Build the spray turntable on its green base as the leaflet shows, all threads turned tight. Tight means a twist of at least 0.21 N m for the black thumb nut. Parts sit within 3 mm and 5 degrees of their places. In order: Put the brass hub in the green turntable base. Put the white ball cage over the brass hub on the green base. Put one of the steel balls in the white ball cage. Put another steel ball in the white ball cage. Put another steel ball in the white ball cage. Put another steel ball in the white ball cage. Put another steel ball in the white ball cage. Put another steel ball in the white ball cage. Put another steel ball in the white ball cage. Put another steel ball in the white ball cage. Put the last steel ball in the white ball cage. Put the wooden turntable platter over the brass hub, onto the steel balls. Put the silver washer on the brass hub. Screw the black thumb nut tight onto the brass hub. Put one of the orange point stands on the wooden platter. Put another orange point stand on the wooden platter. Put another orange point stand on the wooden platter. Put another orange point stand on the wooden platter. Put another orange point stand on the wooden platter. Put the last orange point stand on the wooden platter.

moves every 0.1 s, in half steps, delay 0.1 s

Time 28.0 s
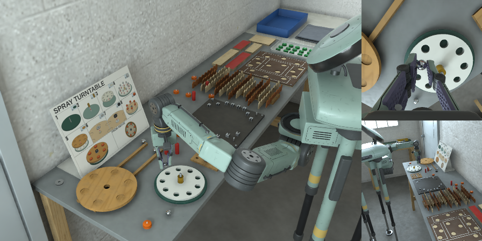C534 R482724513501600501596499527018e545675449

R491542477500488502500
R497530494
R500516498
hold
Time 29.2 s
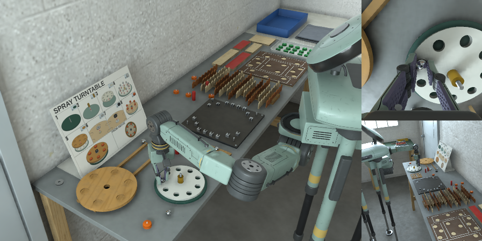C534 R480736510500600500595500532018e545680447

hold
R500500500500500500510
hold
hold
hold
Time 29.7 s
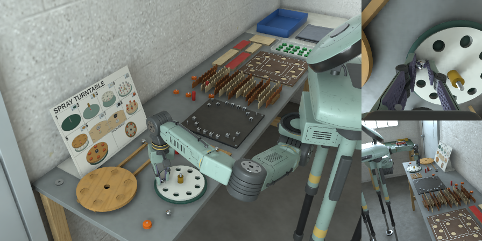C534 R480736510500600500595500532027e545680447

hold
hold
R500476498
R501450492
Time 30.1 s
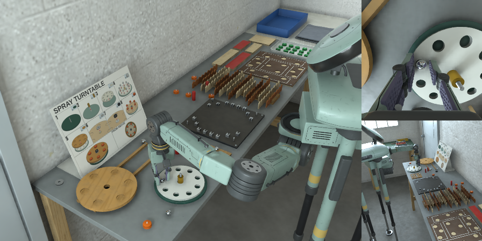C534 R480735509500600500595500532028e545680447

R506440467e523474493
R512442439e541474481
R517462418e553488469
R519486406e555506463
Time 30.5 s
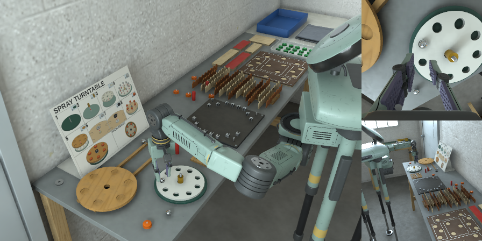C534 R483723495499600500595500532028e553675443

R519502400e557512463
R519512402e555516467
R517526416e546522472
R513542431e535526476
